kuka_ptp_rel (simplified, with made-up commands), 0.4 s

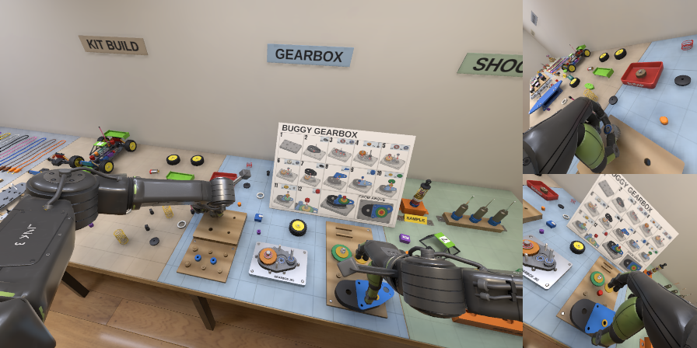R joints 89 52 -112 136 34 -76 96, 390 -163 117, -1 0 -100, 100 1 -1, 84, tips 15 -3 125, 24 96 125, 6 97 125, -10 40 66, -21 39 60. L joints 77 38 -105 87 -137 81 -55, 559 275 34, 9 -3 -100, -50 -86 -2, 4, tips 18 -33 106, 18 -61 107, 7 -44 64, -10 -42 56, -22 -42 51. Torso joints 449. Base. Camera 106 17 627, 74 16 -65, 21 -98 0

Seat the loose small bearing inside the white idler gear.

L: PTP_REL {A1 -0.40, A2 -0.21, A3 -0.13, A4 -0.41, A5 -0.26, A6 -0.36, A7 0.21}
L: GRIP(0.0)
